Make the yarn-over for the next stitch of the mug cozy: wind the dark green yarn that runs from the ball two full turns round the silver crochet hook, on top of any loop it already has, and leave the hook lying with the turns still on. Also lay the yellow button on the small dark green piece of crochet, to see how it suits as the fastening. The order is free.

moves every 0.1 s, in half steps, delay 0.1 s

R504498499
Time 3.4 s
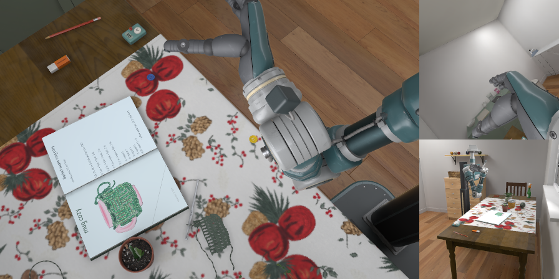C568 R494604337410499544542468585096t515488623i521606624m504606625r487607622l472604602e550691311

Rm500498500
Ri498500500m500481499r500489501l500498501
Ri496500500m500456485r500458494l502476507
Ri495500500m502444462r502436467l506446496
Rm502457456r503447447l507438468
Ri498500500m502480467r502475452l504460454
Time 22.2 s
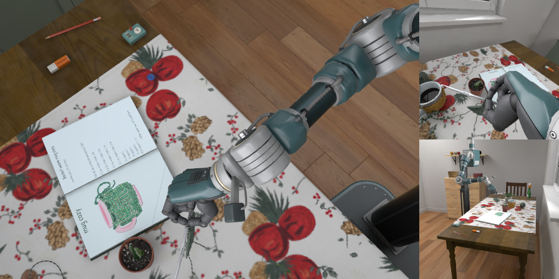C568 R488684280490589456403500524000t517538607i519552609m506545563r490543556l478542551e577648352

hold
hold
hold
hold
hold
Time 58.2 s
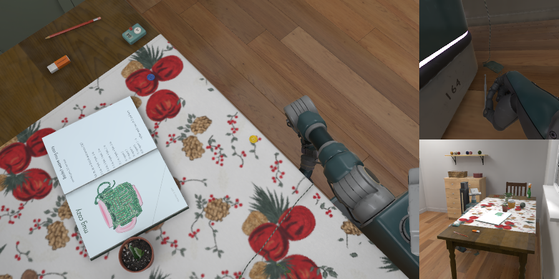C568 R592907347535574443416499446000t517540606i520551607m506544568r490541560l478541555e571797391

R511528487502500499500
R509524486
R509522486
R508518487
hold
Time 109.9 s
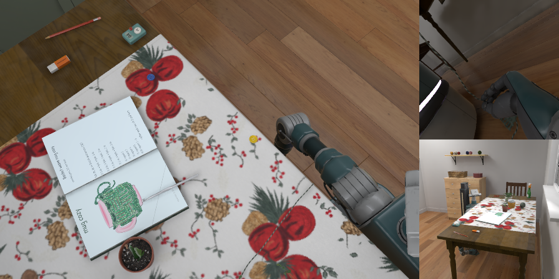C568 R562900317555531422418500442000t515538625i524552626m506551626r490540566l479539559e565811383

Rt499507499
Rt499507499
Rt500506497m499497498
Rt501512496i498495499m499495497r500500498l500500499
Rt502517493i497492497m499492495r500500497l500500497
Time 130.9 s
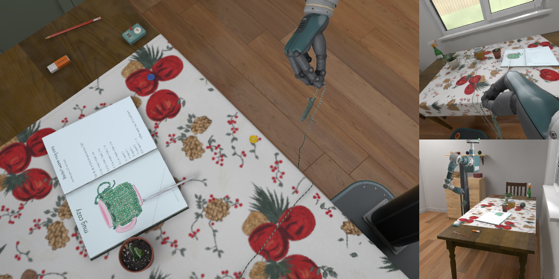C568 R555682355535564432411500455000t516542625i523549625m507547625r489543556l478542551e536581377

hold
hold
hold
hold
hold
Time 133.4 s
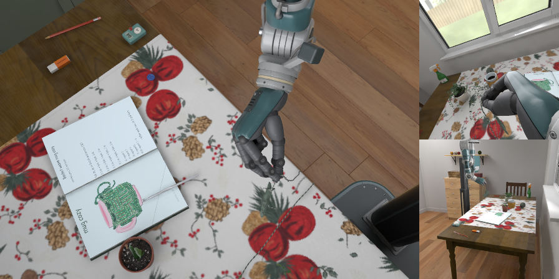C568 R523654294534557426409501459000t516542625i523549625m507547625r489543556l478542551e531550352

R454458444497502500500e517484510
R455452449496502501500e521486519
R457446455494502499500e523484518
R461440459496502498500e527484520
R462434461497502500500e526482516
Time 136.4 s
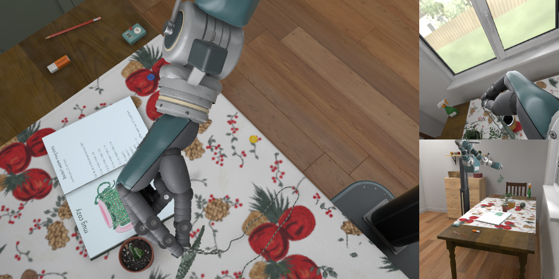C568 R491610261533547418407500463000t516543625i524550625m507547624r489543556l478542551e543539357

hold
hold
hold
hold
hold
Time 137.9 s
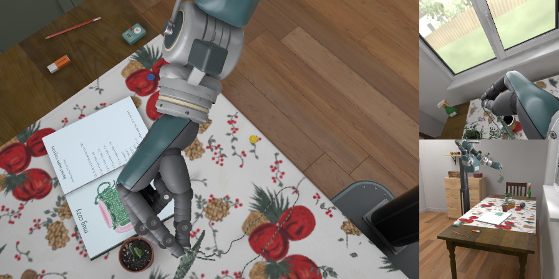C568 R491610261533547418407500463000t516543625i524550625m507547624r489543556l478542551e543539357

hold
hold
hold
hold
hold
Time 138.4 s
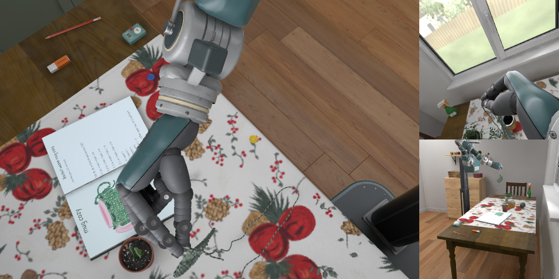C568 R491610261533547418407500463000t516543625i524550625m507547624r489543556l478542551e543539357

hold
hold
hold
hold
hold
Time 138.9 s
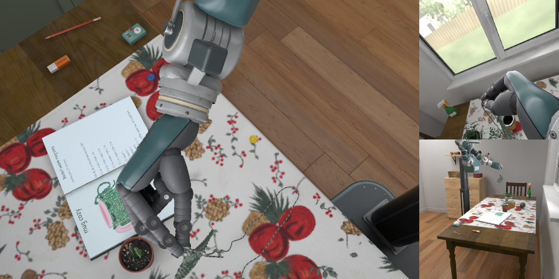C568 R491610261533547418407500463000t516543625i524550625m507547624r489543556l478542551e543539357

hold
hold
hold
hold
hold
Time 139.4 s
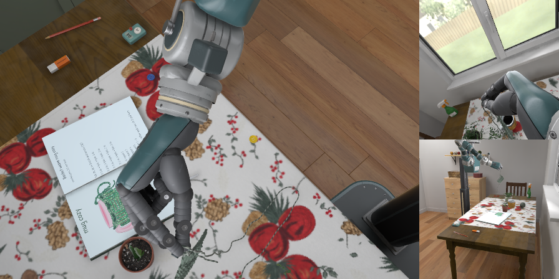C568 R491610261533547418407500463000t516543625i524550625m507547624r489543556l478542551e543539357

hold
hold
hold
hold
hold
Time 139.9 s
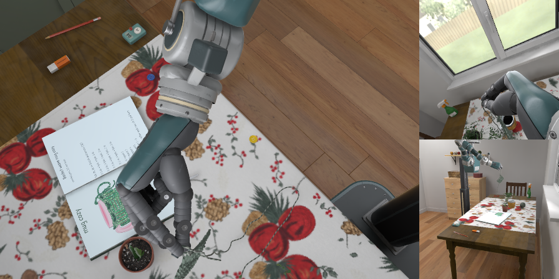C568 R491610261533547418407500463000t516543625i524550625m507547624r489543556l478542551e543539357

hold
hold
hold
R503500500
R502502503
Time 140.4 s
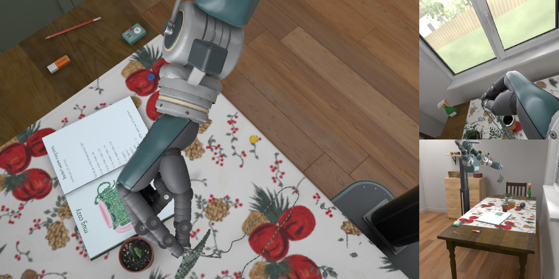C568 R491610261533547418407500463000t516543625i524550625m507547624r489543556l478542551e543539357

R499506508503504500500e499510513
R493508515504508502500e500520527
R488512521505510504500e501528536
R484520526508510504500e502538540
R482524530508512504500e504546546
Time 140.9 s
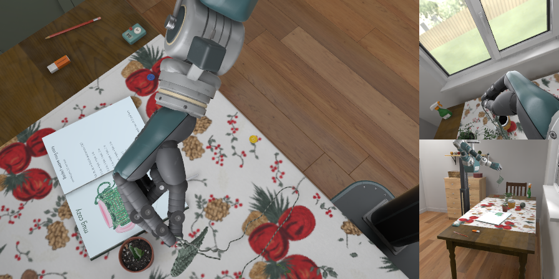C568 R488612265527550418405500468000t516543625i524550625m507547624r489543556l478542551e543543362

R479530532511516505500e503556552
R479534532511518505500e502566553
R481538531511518505500e500578552
R481544529512518503500e502588548
R482546523515518504500e499596540
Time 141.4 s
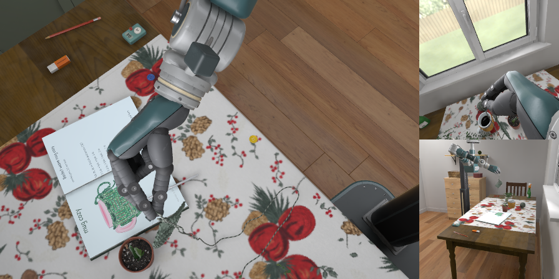C568 R481622274513558420402499483000t516543625i524550625m507547624r489543556l478542551e544560376

R483546515515518504500e496600528
R486548505514518502500e494610522
R490546497513518501500e491616511
R493540487513516501500e489614495
R496536478514514499500e484610482
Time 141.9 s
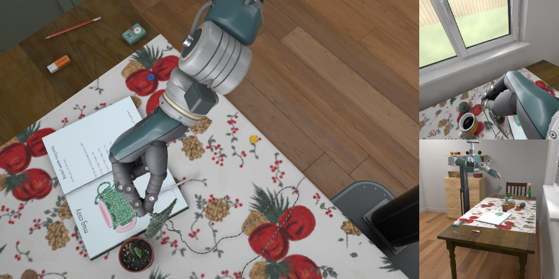C568 R477635277500568427400499499000t516543625i524550625m507547624r489543556l478542551e543589384

R498530474514514499500e483606470
R503524466512512499500e481600457
R507518463512512499500e481590450
R511508460512510499500e481578447
R513504461509508499500e482568441
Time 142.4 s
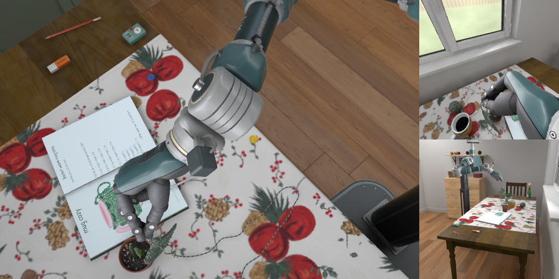C568 R476643269493576436400499510000t516543625i524550625m507547624r489543556l478542551e538617374

R515500462509508499500e484558445
R514496465509508499500e485548449
R515492469506506498500e486538451
R516492474504504499500e491530460
R514492478504502499500e494522468
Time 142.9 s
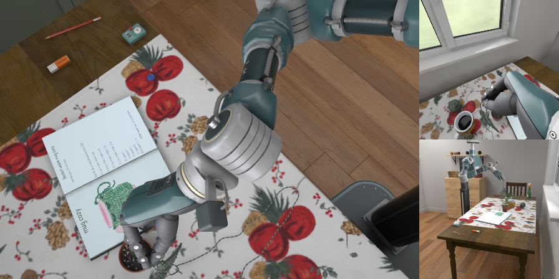C568 R479642260491581442401500516000t516543625i524550625m507547624r489543556l478542551e533632359

R511494485e495512476
R507498493
hold
hold
hold
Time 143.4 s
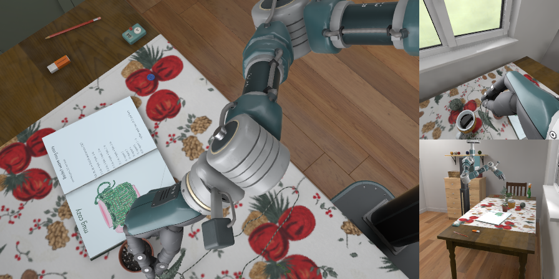C568 R480642258491582443401500516000t516543625i524550625m507547624r489543556l478542551e532636354

R503498498500502500500
hold
R503498498500500500500
hold
R503498500
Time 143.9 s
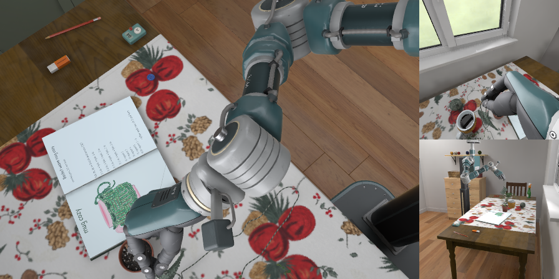C568 R480642257490582443401500517000t516543625i524550625m507547624r489543556l478542551e532636353

hold
hold
hold
hold
hold
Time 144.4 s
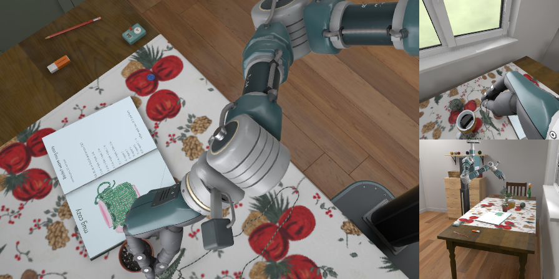C568 R480642258490582443401500517000t516543625i524550625m507547624r489543556l478542551e532636353

hold
hold
hold
hold
hold
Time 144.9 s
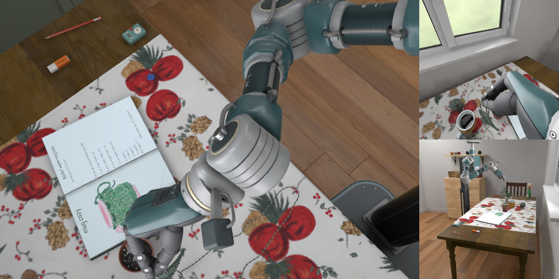C568 R480642258490582443401500517000t516543625i524550625m507547624r489543556l478542551e532636353

hold
hold
hold
hold
R509516516504508499500
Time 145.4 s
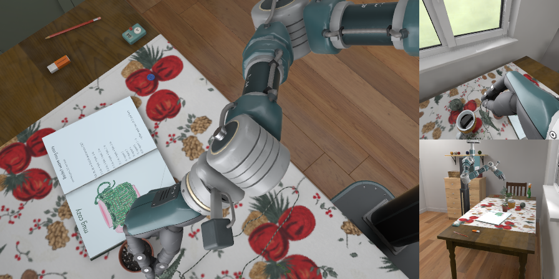C568 R480642258490582443401500517000t516543625i524550625m507547624r489543556l478542551e532636353

R515534534510518497500
R518540541512522496500
R518540541512522496500
R520542538512522496500
R523540535514522495500
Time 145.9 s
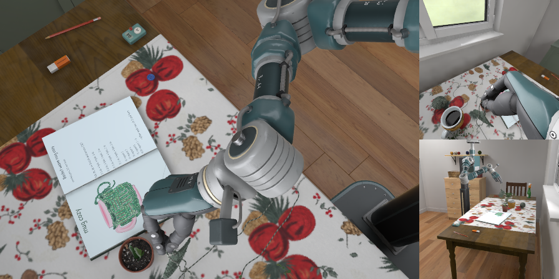C568 R483651267484587453405500533000t516543625i524550625m507547624r489543556l478542551e535637356

R529540533513522493500
R532538531513524493500
R537538527511524492500
R540538525511524492500
R542538527511524492500e508514494
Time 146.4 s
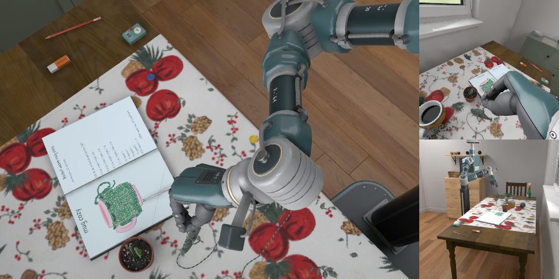C568 R490661276481592465413501550000t516543625i524550625m507547624r489543556l478542551e538641356

R540538525513524493500
R544536523511524492500
R545534514511524492500e482482496
R541528509509520491500e443424507
R535522511507518493500e429398507
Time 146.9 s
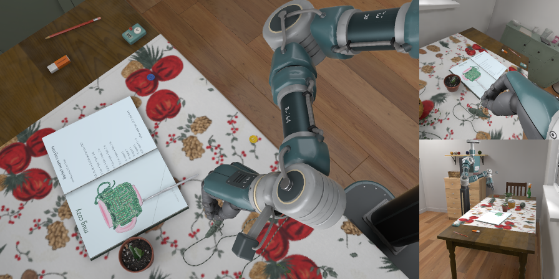C568 R501671282482596479427501568000t516543625i524550625m507547624r489543556l478542551e539643354

R537524513507518493500e436408494
R544524513507520493500e446420480
R544522513507520490500e458436473
R529512509505514494500e475460483
R511504502
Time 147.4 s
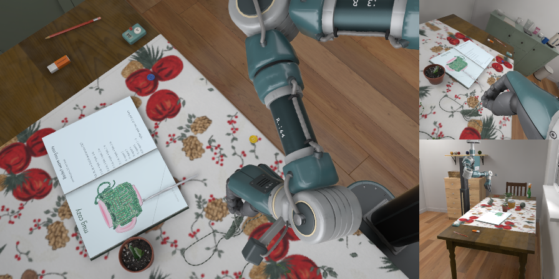C568 R512678287485598490442500581000t516543625i524550625m507547624r489543556l478542551e523622350

hold
hold
hold
hold
hold
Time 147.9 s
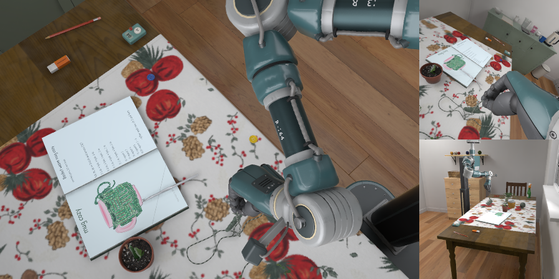C568 R512679287486598490443500582000t516543625i524550625m507547624r489543556l478542551e522620349

hold
hold
hold
hold
hold
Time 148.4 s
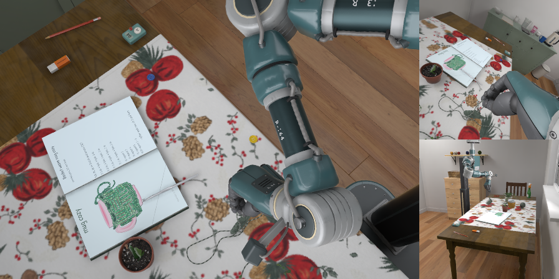C568 R512679287486598490443500582000t516543625i524550625m507547624r489543556l478542551e522620349

hold
hold
hold
hold
hold
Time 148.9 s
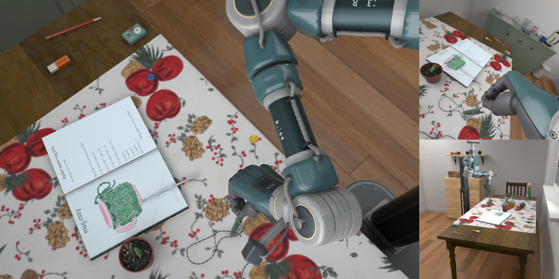C568 R512679287486598490443500582000t516543625i524550625m507547624r489543556l478542551e522620349

hold
hold
hold
hold
hold
